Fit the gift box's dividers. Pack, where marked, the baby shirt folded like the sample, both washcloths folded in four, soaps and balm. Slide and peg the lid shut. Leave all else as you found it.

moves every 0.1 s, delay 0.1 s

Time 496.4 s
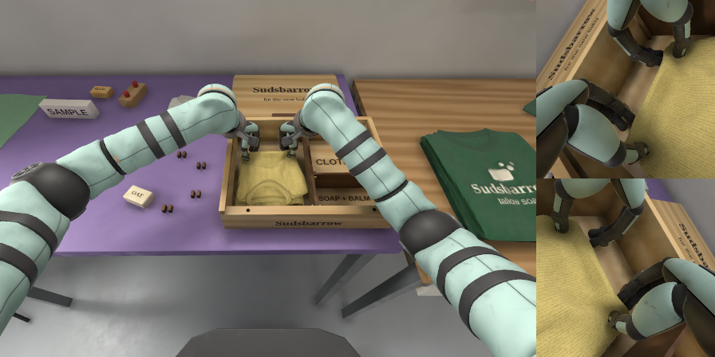C554 R513620357500599486457513589009t514532602i518552604m504555604e566595287 L488620357500599486458487410025t513480604i518442606m503442605e420575296 E500545

Rt499496502i500502501
hold
Rt500497501
hold
R500494499501500500500 L500494499501500501500
R500488498t500499500 L500489498
R500481497502500499500 L500481497502500501500
R501475496504500498500t500499500 L500474496504500502500
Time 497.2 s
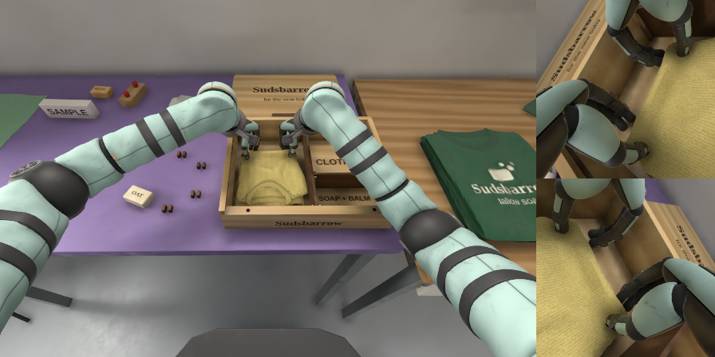C554 R513618357500599487457512590014t513527604i518553605m504554605e566594287 L488618357500599487458488410025t513480604i518442606m503442605e419574296 E500545

R503471494504500498500t500494501i500504501m500504501 L498470494504500502500
R505468492504500499500e502496502 L496468492504500501500
R507467489504500501500 L494467490504500500500
R508468487504500501500i500502500 L492468487504500499500
R511470485503500501500 L490470484503500499500
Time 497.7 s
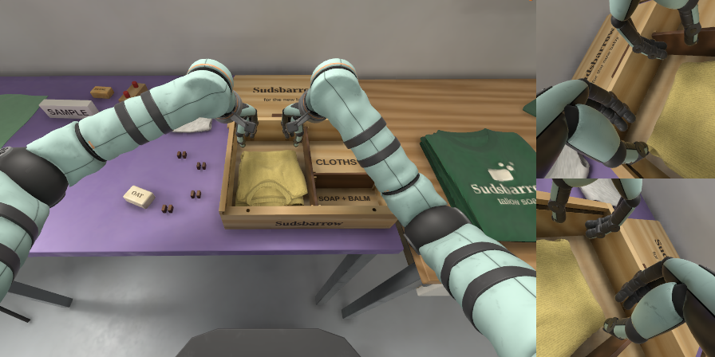C554 R515601354501600496457505590023t513522605i518557606m504558605e570592288 L486601354498600495458495409025t513480604i518442606m503442605e412566297 E500545

R512471484503500501500 L489471483503500499500
R513474481502500501500 L488473481502500499500
R514477478501500501500 L487477478501500499500
R514481477 L487481477
R513485478 L487485477
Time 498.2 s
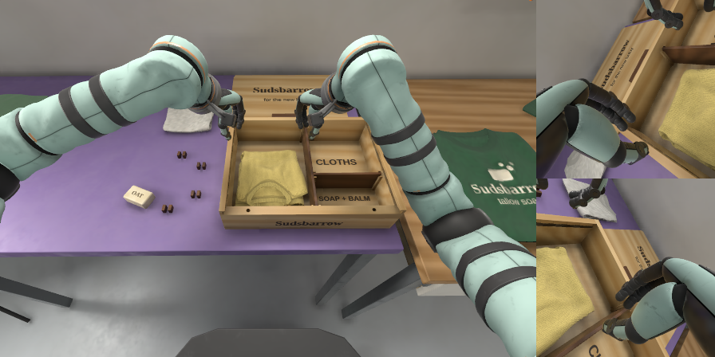C554 R521588345500600500457500590024t513521605i518558605m504558606e576591288 L480588345500600500459500409025t513480604i518442606m503442605e404560294 E500545

R511488482 L490488481
R508491486 L492491486
R505494491 L496494492
L499497497
hold
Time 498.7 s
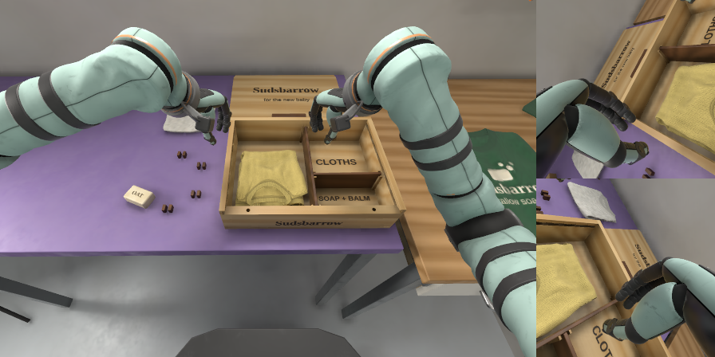C554 R527583337500600500457500590024t513521605i518558605m504558606e583588287 L475583337500600500459500409025t513480604i518442606m503442605e397556291 E500545

L500499499
hold
B500502500
B500506500
B501512500
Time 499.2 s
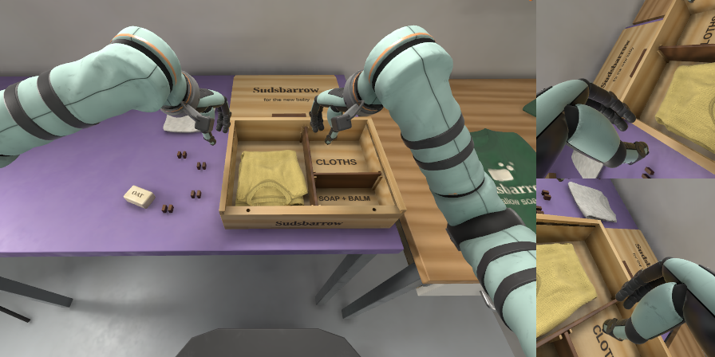C554 R526583337500600500457500590024t513521605i518558605m504558606e583588287 L475583337500600500459500409025t513480604i518442606m503442605e396556291 E500545

B501518500
B501523500
R497498499 B501528501
B501534501
B502539500
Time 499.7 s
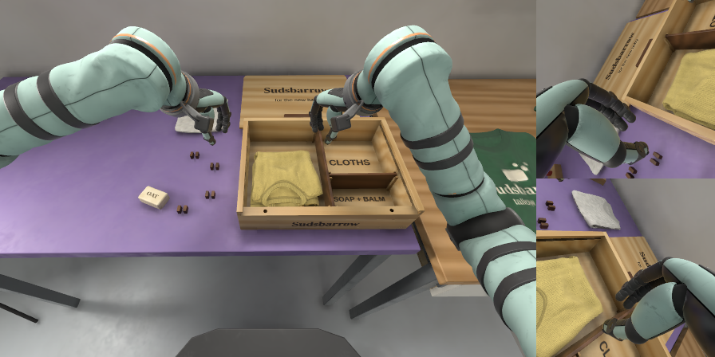C554 R526583337500600500457500590024t513521605i518558605m504558606e581588287 L475583337500600500459500409025t513480604i518442606m503442605e394556291 E500545

B502543500
B502547501
B502551501
B503555501
B503559501
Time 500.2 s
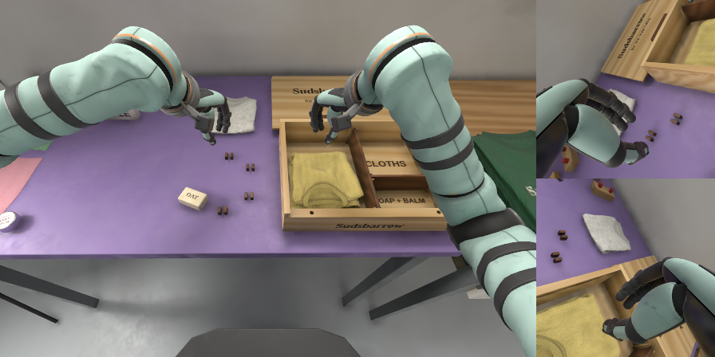C554 R526583337500600500457500590024t513521605i518558605m504558606e580588287 L475583337500600500459500409025t513480604i518442606m503442605e393556291 E500545

B503563501
B503565501
B503567501
B503569501
B503571501
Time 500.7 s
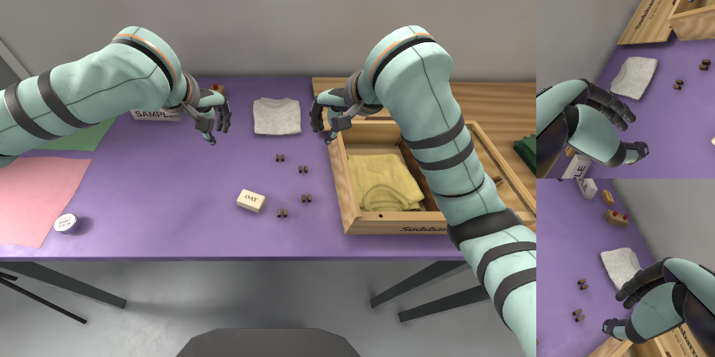C554 R527583337500600500457500590024t513521605i518558605m504558606e583588287 L475583337500600500459500409025t513480604i518442606m503442605e397556291 E500545

B503572501
B503572501
B503573501
B503573501
B503572501
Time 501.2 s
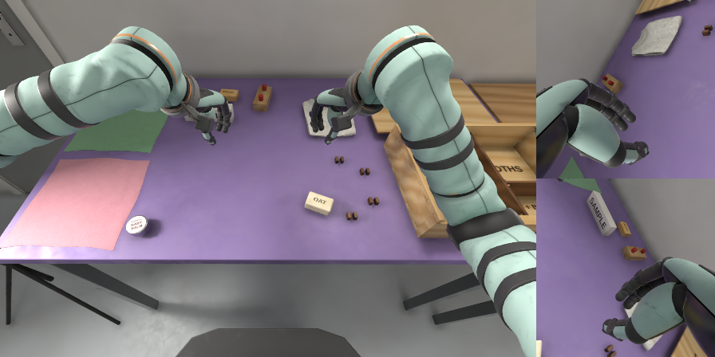C554 R527583337500600500457500590024t513521605i518558605m504558606e583588287 L475583337500600500459500409025t513480604i518442606m503442605e397556291 E500545

B503570501
B504568501
B504567501
B503565501
B502562501
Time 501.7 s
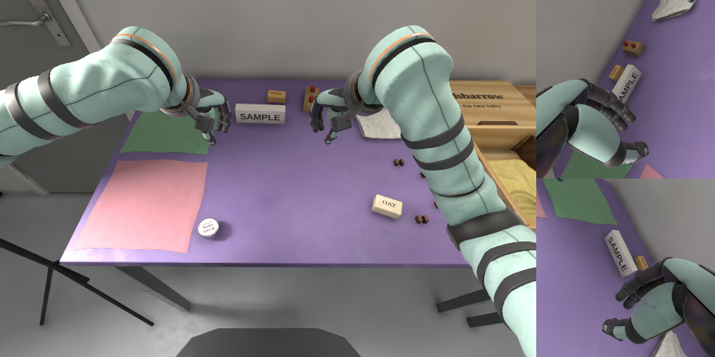C554 R527583337500600500457500590024t513521605i518558605m504558606e580588287 L475583337500600500459500409025t513480604i518442606m503442605e393556291 E500545

B502559501
B503555500
B503551500
B502547501
B502543501
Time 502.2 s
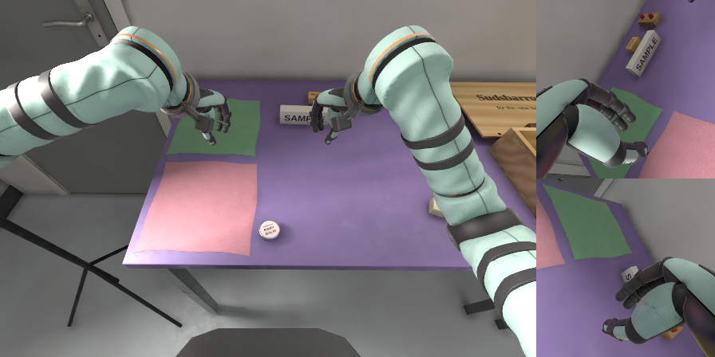C554 R527583337500600500457500590024t513521605i518558605m504558606e584588287 L475583337500600500459500409025t513480604i518442606m503442605e398556291 E500545

B502538500
B501533500
B501528501
B501523501
B501517500
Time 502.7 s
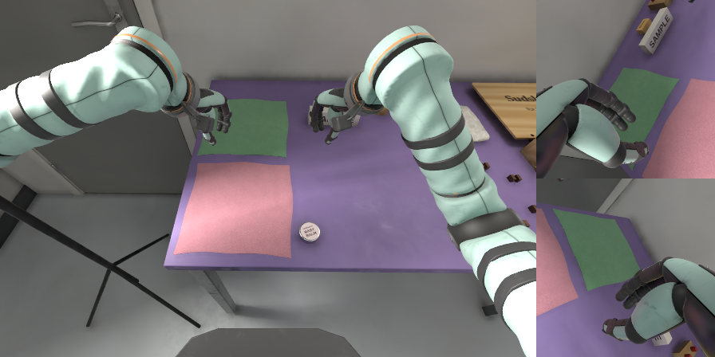C554 R527583337500600500457500590024t513521605i518558605m504558606e583588287 L475583337500600500459500409025t513480604i518442606m503442605e396556291 E500545

B500512500
B500506500
hold
hold
hold
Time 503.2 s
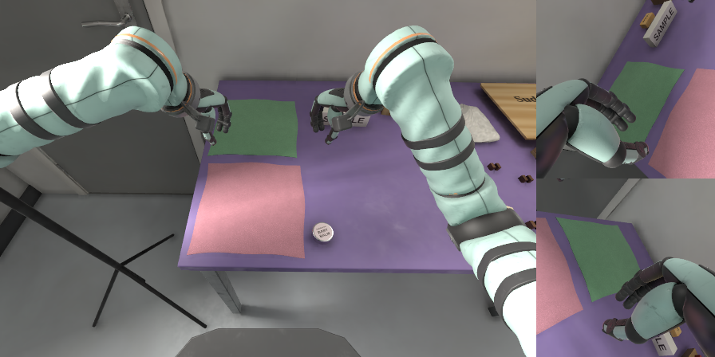C554 R527583337500600500457500590024t513521605i518558605m504558606e584588287 L475583337500600500459500409025t513480604i518442606m503442605e397556291 E500545

hold
hold
R496503496500502500500t500498500i500501500m500501500 L498504496500499500500t500502500i500498500m500497500
R493510493500504500500t500497500i500503500m500503500 L498510493500497500500
R490516490500506500500 L497517491500495500500
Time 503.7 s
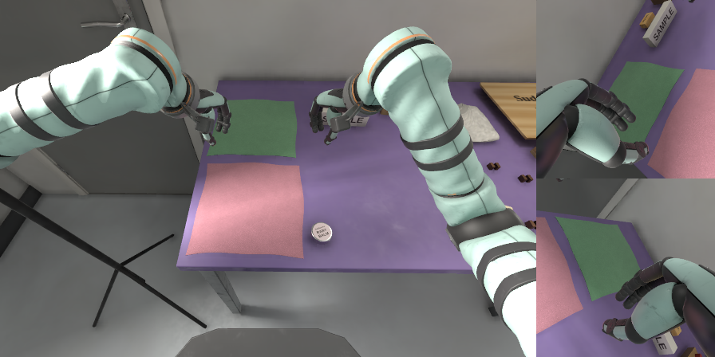C554 R526585336500600500459500591025t513521605i518558605m504559606e583590286 L475585336500600500460500408027t513480604i518441606m503441605e396557290 E500545

R486521487500507500500 L495522489500493500500
R483525485500508500500e487519490 L493527486500492500500
R482528483500510500500e485521488 L493529485501492500500
R481529483500510500500e486520487 L494530485500492500500
R482529484500509500500 L494531486500492500500
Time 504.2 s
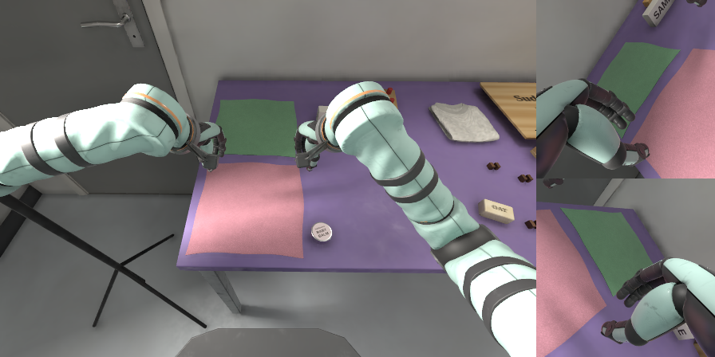C554 R517599329500600500474500597030t513519605i518561605m504561606e577599280 L471599329500600500473500404029t512482604i518440606m503439605e393565286 E500545

R485531486500508500500 L495532488500493500500
R488533488500507500500 L497532490500495500500
R491531490500504500500 L498530493500497501500
R494528493500502500500 L498527495500498501500
R496523496500502500500 L499521496500498500500
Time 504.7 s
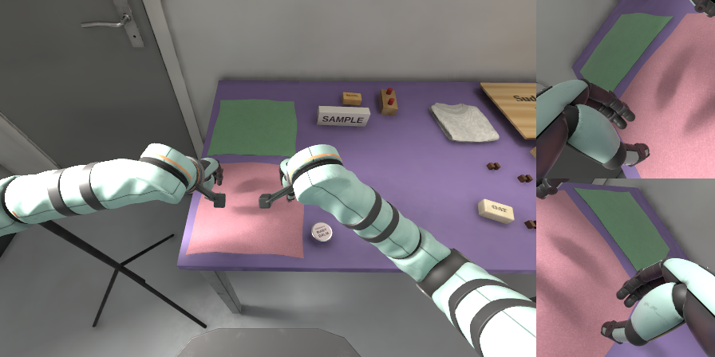C554 R510617323500600500486500599030t513519605i518561605m504561606e574607273 L469617325500600500483500401029t512482604i518440606m503439605e393576281 E500545

R498516497 L500514497
R499507497 L500506498
hold
hold
hold
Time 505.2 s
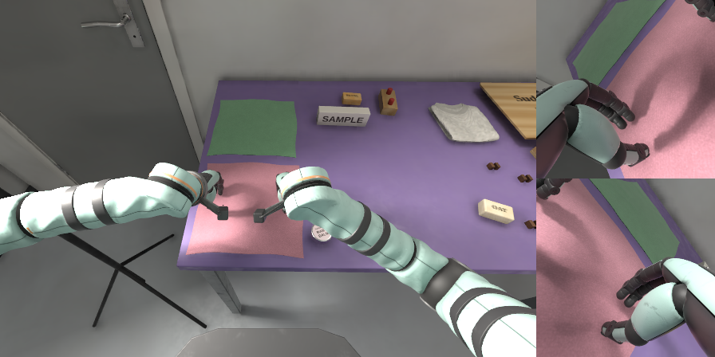C554 R509623322500600500488500599030t513519605i518561605m504561606e574608271 L469623324500600500484500401029t512482604i518440606m503439605e393578280 E500545

R501501499 L501501499
R501506499 L501505499
R500508499
R500505499
R501503499
L500500500
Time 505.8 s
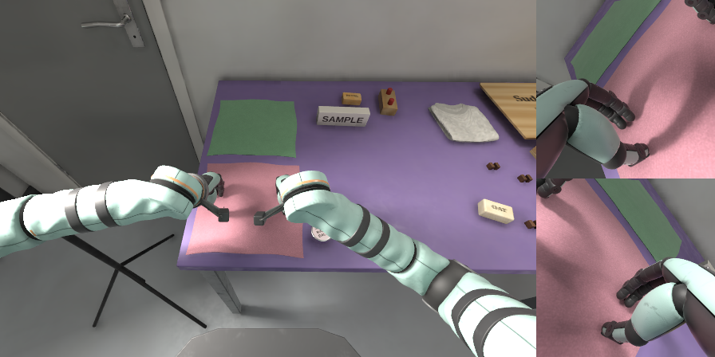C554 R509625322500600500488500599030t513519605i518561605m504561605e575609271 L469625324500600500484500401029t512482604i518440606m503439605e393580280 E500545

R501502500t500499500i500499500
R501501500m500499500 L500500500
hold
hold
hold
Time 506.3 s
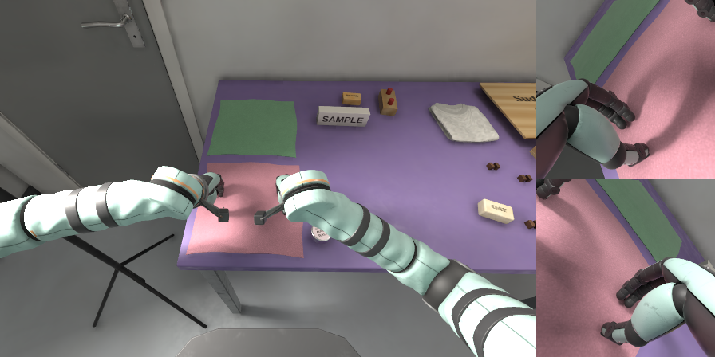C554 R509625322500600500488500599030t513518605i518560605m504560605e575609271 L469625324500600500484500401029t512482604i518440606m503439605e393580279 E500545

Rt500506500i500495500m500495500 Lt500495500i500506500m500505500
hold
Ri500495500m500495500 Li500506500m500505500
R500502499t500506500i500495500m500495500 Lt500496500i500506500m500505500
Ri500495500m500495500 Lt500497500i500506500m500505500
Rt500505500i500495500m500495500 Lt500497500i500506500m500505500
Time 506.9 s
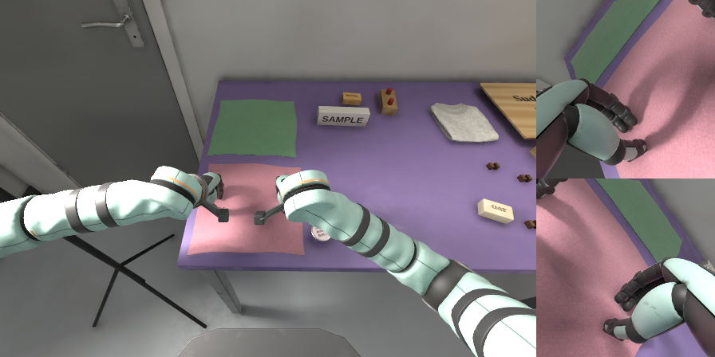C554 R508625322500600500488500599017t512523605i518553605m504553605e575609271 L469625324500600500484500401015t513476604i518449606m503447605e393580279 E500545

R501501500t500506500i500495500m500495500 Lt500497500i500507499m500505500
Rt501506500i500495500m500495500 Lt500496500i500506500m500505500
Rt501507500i500495500m500495500 Lt500496500i500506500m500505500
Rt500507499i500494500m500495500 Lt500496500i500505499m500505500
Rt500507499i500494500m500495500 L501499499t500496500i500507498m500505500
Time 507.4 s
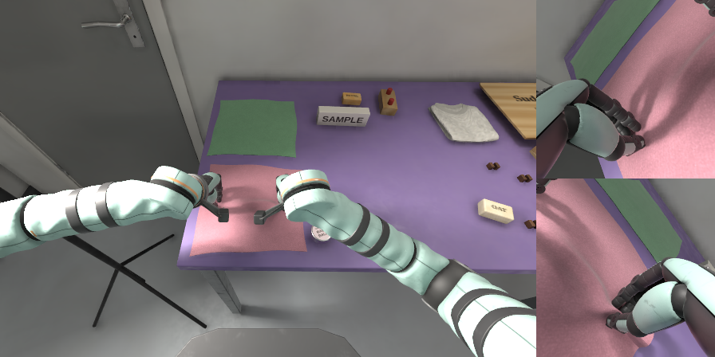C554 R509625323500600500488500599005t513529605i518547606m504546605e575609271 L469625324500600500484500401004t513471604i518456606m503453605e393580279 E500545

Rt500507499i500494499m500495500 Lt500496500m500505500
Ri500493498m500495500 L500500499t500496500m500505500
Rt500502499m500494499 L500501499t500495500m500505500
Rt501512496i499491497m500496498 Lt500494500
Rt503523491i498485494m500493496 Lt500493500
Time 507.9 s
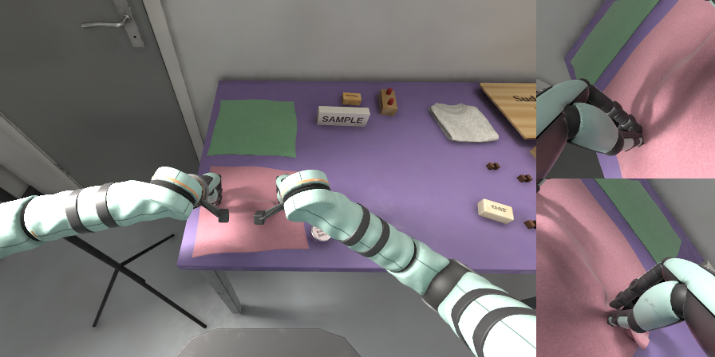C554 R508625323500600500488500599000t512530605i518542606m503542606e575609271 L469625324500600500484500401000t513468605i518460605m503461606e393580279 E500545

R501502499t504531485i497481490m501491494 Lt500492499
L500501500t501490498i499503499m500503499
Lt502480493i498511495m501506497
Lt503471487i497518491m501509495
R501501500 Lt504469485i497520489m501509494
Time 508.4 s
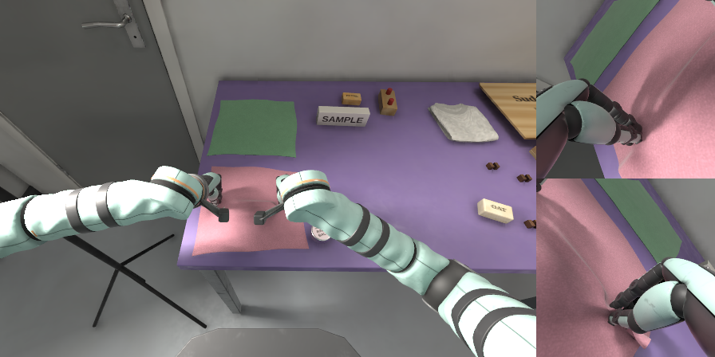C554 R509625323500600500487500599000t512532605i518542605m503542606e575609271 L469625324500600500484500401000t512463605i518459605m504463605e393580280 E500545

hold
hold
Li497518490
L501501499
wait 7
L501495500
L501492499
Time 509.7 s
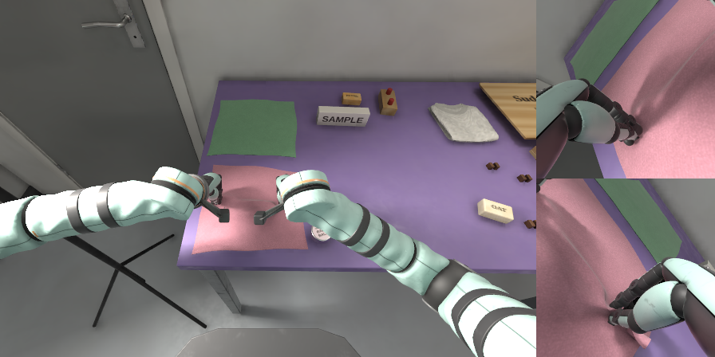C554 R509625323500600500488500599000t512532605i518542605m503542606e575609271 L469626324500600500484500401000t511460604i518461605m504463605e393580280 E500545

L501494499
hold
hold
R501502499 Lt501503500i500498501m500496500
hold
hold
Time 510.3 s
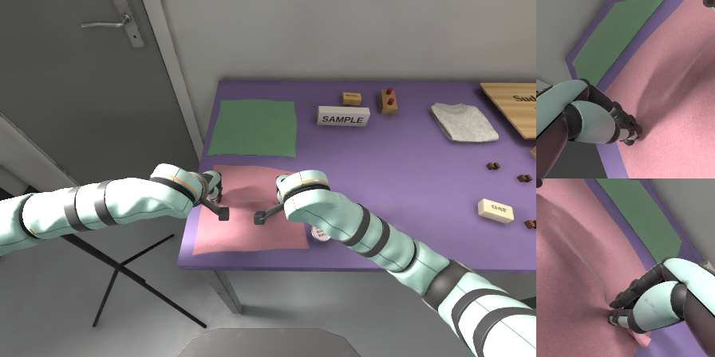C554 R509625322500600500488500599000t512532605i518542605m503543606e575609271 L469624324500600500484500401000t512461604i519458606m504462605e393579280 E500545

L501499500t501498499i499504499m500498501
Lt501496499i499505499m500499501
L501499500t500499499i499502499m499498501
Lt500500499m499497501
hold
Lt500498499i500504499m499498501
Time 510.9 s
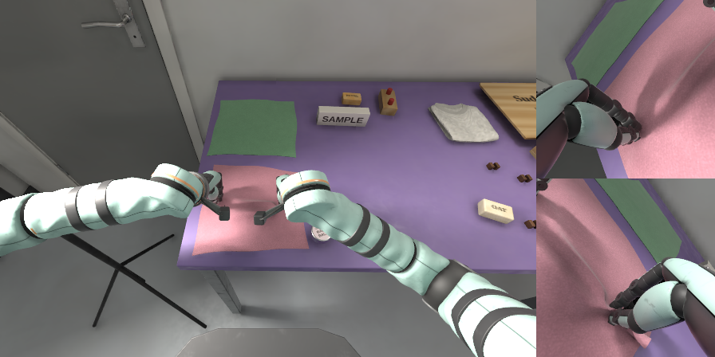C554 R509625322500600500488500599000t512532605i518542605m503543606e575609271 L469624324500600500484500401000t512462604i518456606m503461604e393579280 E500545

hold
L501499499t500500499i500502499m499496501
L502498499t500509501i500494501m499490502
L503498499t500518501i501485501m499484502
L504498498t501519501i501481501m500485501
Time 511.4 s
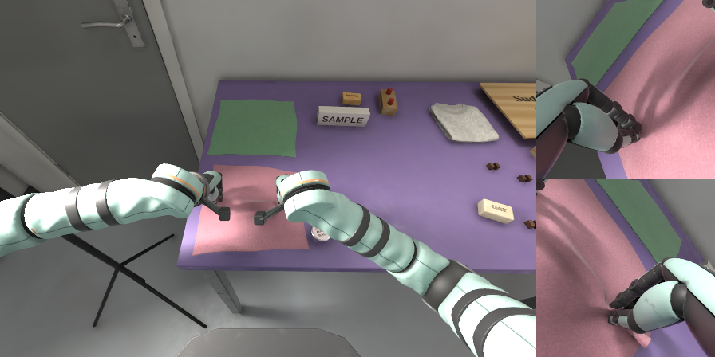C554 R509625322500600500488500599000t512532605i518542605m503543606e575609271 L470624324500600500484500401000t511466604i518457606m502455605e394579280 E500545

L503498498i500485499m501487500
L503498499
L504498499i499497499
L504498498t500501500
hold
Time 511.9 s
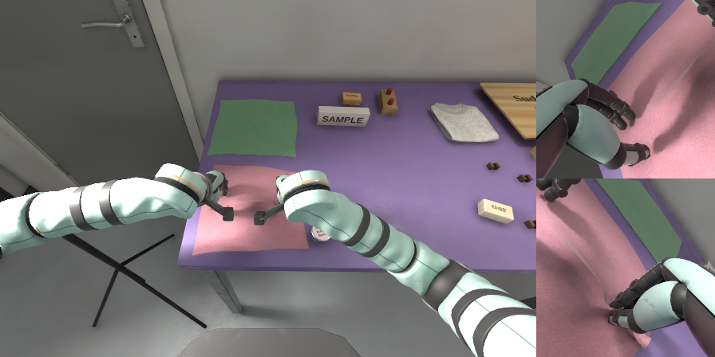C554 R509625322500600500488500599000t512532605i518542605m503543606e575609271 L471623324500600500484500401031t512483604i519439606m503439606e395580281 E500545

L501498499t500499500
hold
hold
L501500500
L501505500
L500509499
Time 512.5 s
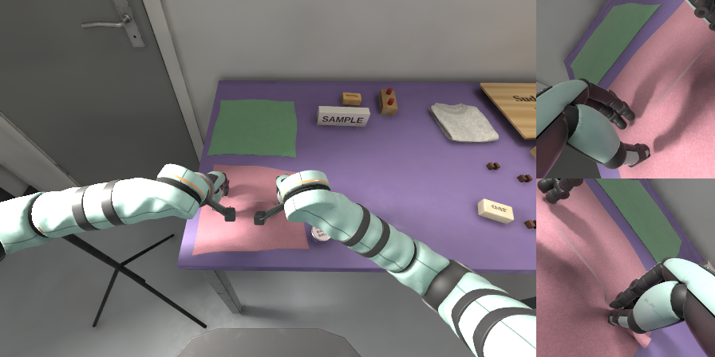C554 R509625322500600500487500599000t512532605i518542605m503543606e575609271 L472624324500600500484500401030t513482604i518439606m503439606e395581281 E500545

L500507499
Li499500500
L500501499m501500500
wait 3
Lt501500500i500501500
hold
hold
Lt500495500i500506500m500505500
hold
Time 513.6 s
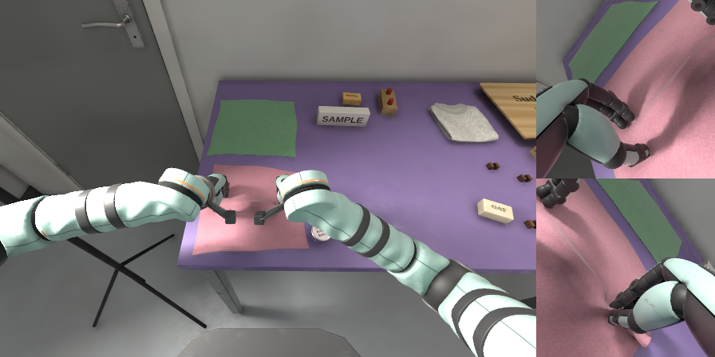C554 R509625323500600500487500599000t512532605i518542605m503543606e575609271 L472625324500600500484500401030t513482604i518439605m504440605e395581281 E500545

L500500499m500505500
Lt500496500i500506500m500505500
L500501500t500496500i500506500m500505500
Lt500496500i500506500m500505500
Lt500496500i500506500m500505500
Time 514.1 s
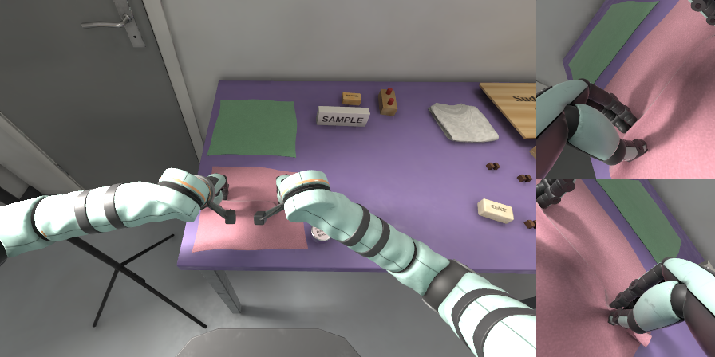C554 R509625323500600500487500599000t512532605i518542605m503543606e575609271 L472625324500600500484500401015t513476604i518448606m504448605e395581281 E500545

Lt500496500i500506500m500505500
Lt500495500i500506500m500505500
L500501499t500495500i500507500m500505500
Lt500495500i500507499m500505500
Lt500495500i500507498m500505500
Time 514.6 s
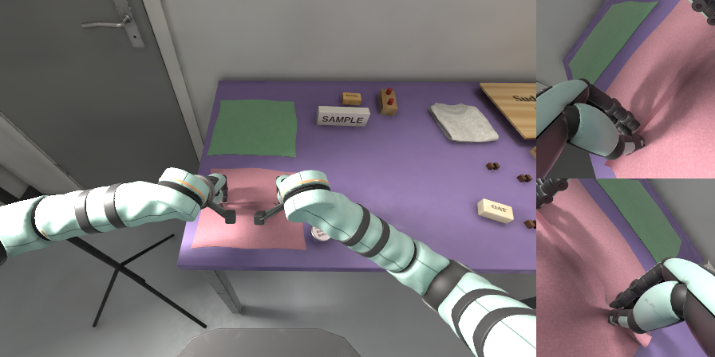C554 R509625323500600500487500599000t512532605i518542605m503543606e575609271 L472625324500600500484500401003t513470605i518456606m504455605e395581281 E500545

Lt500494500m500505500
Lt500498500m500505500
Lt501488496i498509497m500504498
Lt502477490i497516492m500507495
L500501499t504469485i497521489m500509494
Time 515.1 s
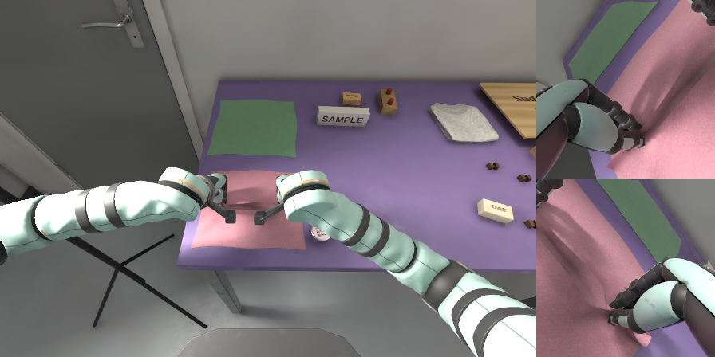C554 R509625323500600500487500599000t512532605i518542605m503543606e575609271 L472625324500600500484500401000t513470606i518458605m504459606e395581281 E500545

Li497520489
hold
hold
hold
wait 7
R501497500 L500496500
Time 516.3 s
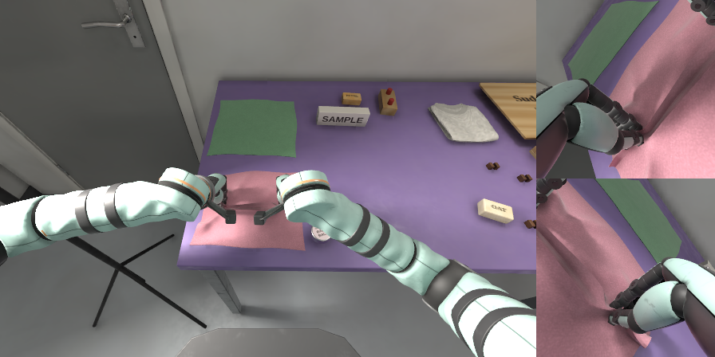C554 R509625323500600500487500599000t512532605i518542605m503543606e575609271 L472625324500600500484500401000t513468605i519459605m507459605e395581281 E500545

R501491501 L500491501
R501484503 L500483503
R501478503 L500478503
R500474505501501501500 L501475505
R500473508 L501474508500500501500
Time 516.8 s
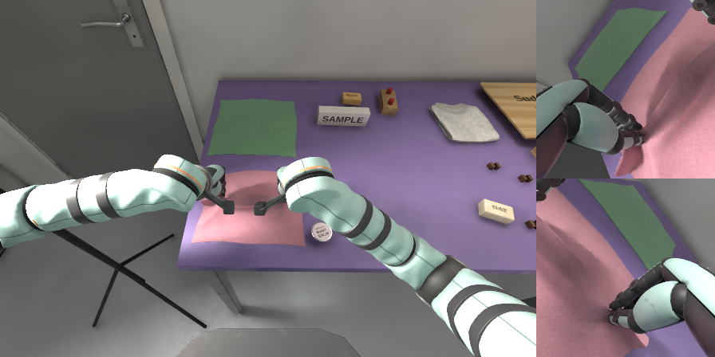C554 R509617324500600500488500599000t512532605i518542605m503543606e572607273 L472617325500600500484500401000t513468605i519459605m507459605e395577283 E500545

R501475512 L500474512
R501476514 L500474514
R501476516e494485517 L501476515
R501476516 L501477516
R501477516 L501477517
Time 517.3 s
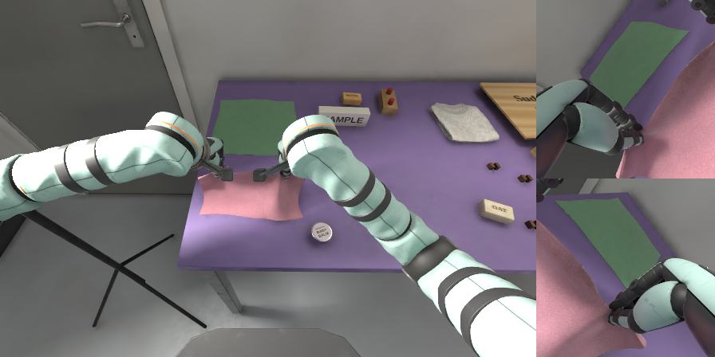C554 R509604333499600500489500599000t512532605i518542605m503543606e567601281 L472604333499600500484500401000t513468605i519459605m507459605e397568288 E500545

R501478516 L501477516
R501479515 L500479515
R501481513 L500482513
R501485509 L501485510
R501489506 L501489507
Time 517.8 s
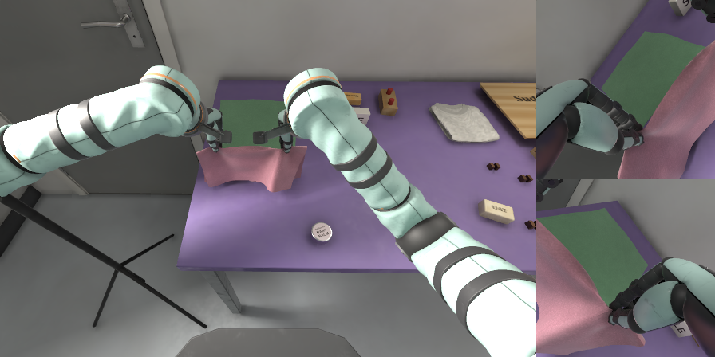C554 R509594340500600500488500599000t512532605i518542605m503543606e565595287 L472594341499600500484500401000t513468605i519459605m507459605e399563291 E500545

R501493503 L500494503
hold
hold
hold
hold
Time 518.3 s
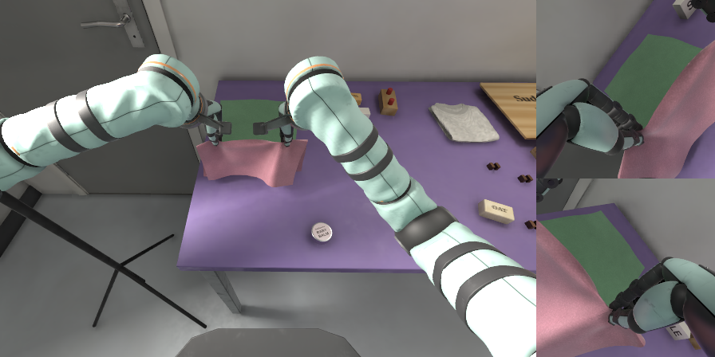C554 R509592342499600500489500599000t512532605i518542605m503543606e564593289 L472592343499600500484500401000t513468605i519459605m507459605e400562292 E500545

hold
R502499498 L501498499
hold
hold
hold
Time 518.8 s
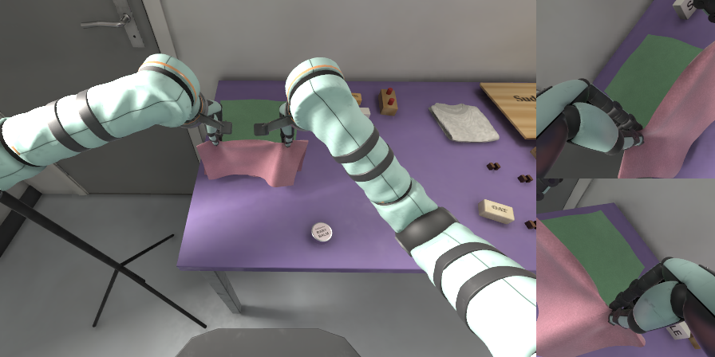C554 R510593342499600500489500599000t512532605i518542605m503543606e564593288 L472592343499600500484500401000t513468605i519459605m507459605e400561292 E500545

hold
hold
hold
hold
hold
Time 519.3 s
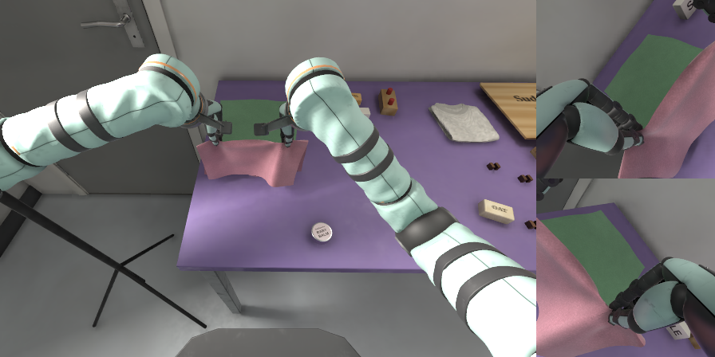C554 R510593342499600500489500599000t512532605i518542605m503543606e564593289 L472592343499600500484500401000t513468605i519459605m507459605e400561292 E500545

hold
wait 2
R500501496 L500501496
R500504494 L500504493
R500506491499500499500 L500507490
R499508487 L500509488
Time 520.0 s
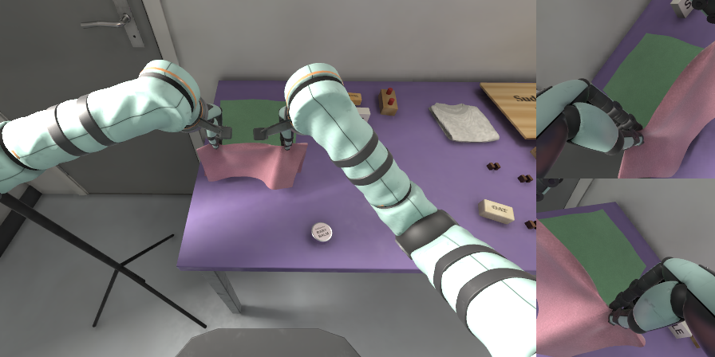C554 R509595340500600500488500599000t512532605i518542605m503543606e564595287 L472595340499600500484500401000t513468605i519459605m507459605e399563291 E500545

R499509484500499500500 L500510485
R500509482500499500500 L500509482500499499500
R501508481 L500508480
R501507480 L500508480
R500507480 L501507480
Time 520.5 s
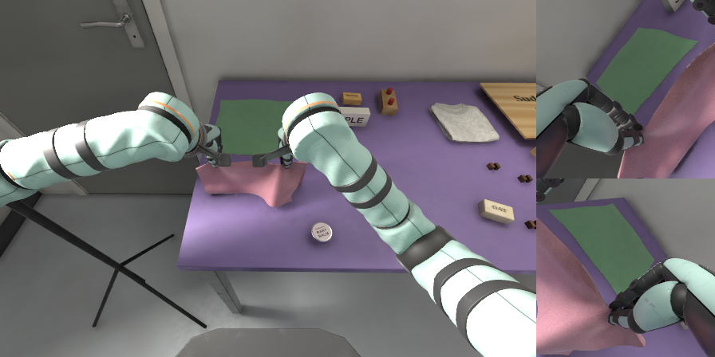C554 R509600332500600500488500599000t512532605i518542605m503543606e565600283 L472600332500600500485500401000t513468605i519459605m507459605e397565289 E500545

R500507481 L501507480
R500506482 L500506482
R500505484 L500505484
R500504487 L500504487
R501502490 L501502490
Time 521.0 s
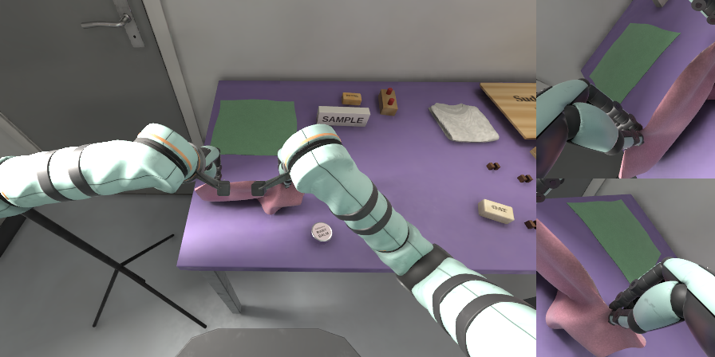C554 R509604322500600500488500599000t512532605i518542605m503543606e565606276 L471604323500600500485500401000t513468605i519459605m507459605e394568286 E500545

hold
L501499498
L500499499
hold
hold
hold
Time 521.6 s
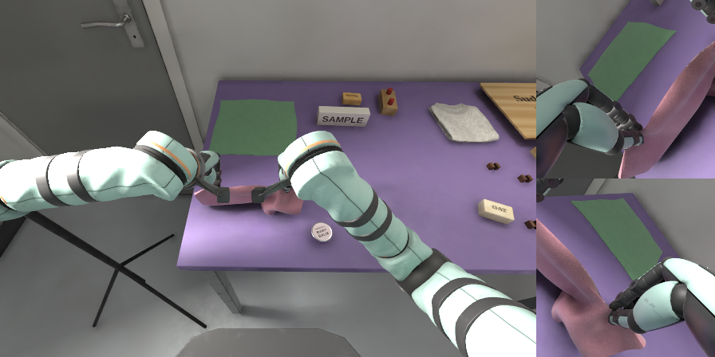C554 R509605321500600499488501599000t512532605i518542605m503543606e565607276 L472605321500600500485500401000t513468605i519459605m507459605e394568286 E500545

R501500495 L501500496
R501502491 L501502492
R501503488 L500503488500501501500
R500505485 L499505485
R500506482e504506491 L499506482
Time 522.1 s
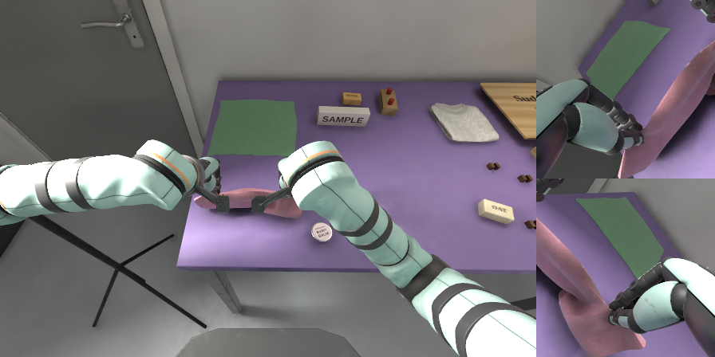C554 R509607316500600500488500599000t512532605i518542605m503543606e565609272 L471607317499600500484500401000t513468605i519459605m507459605e394570285 E500545

R501507481 L500507481
R501509481 L500509481
R501510482 L500510482
R501512483 L500511484
R501513484500500500500 L500513485
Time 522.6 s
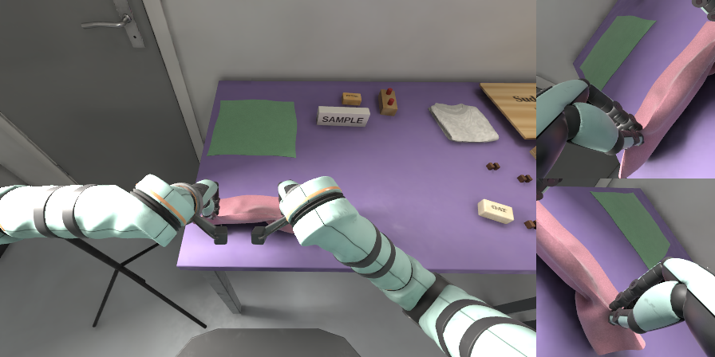C554 R509613307500600500488500599000t512532605i518542605m503543606e568614266 L471613308500600500484500401000t513468605i519459605m507459605e393574282 E500545

R501512486 L500513486
R501511488 L500510487
R500508490 L500508490
R500505493 L500505493
R501502496 L500502496
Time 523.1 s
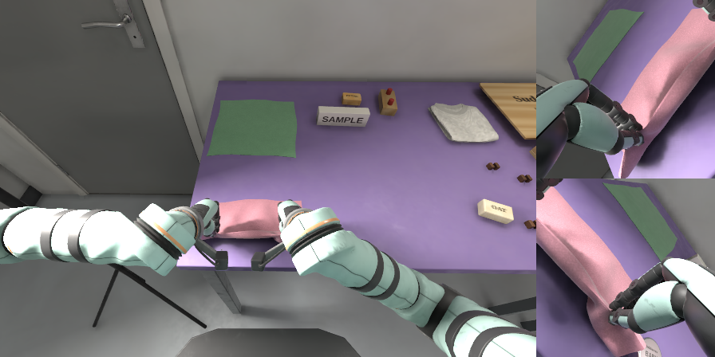C554 R509619301500600500488500599000t512532605i518542605m503543606e572615262 L471619302499600500484500401000t513468605i519459605m507459605e393580279 E500545

hold
hold
hold
R501495500 L500495500
R501490502 L500490501
R501486503e491500504 L501485502
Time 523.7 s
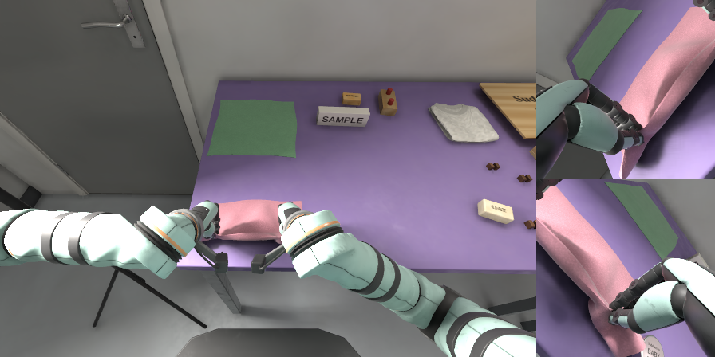C554 R509618301500600500488500599000t512532605i518542605m503543606e571615262 L471618302500600500484500401000t513468605i519459605m507459605e393579280 E500545

R501482504e487500504 L500482504
R501479505e488497508 L500479505500501500500
R499477505501500501500e505481531 L500477505
R500476505e527456556 L501477505
R502476507e529447556 L501476506
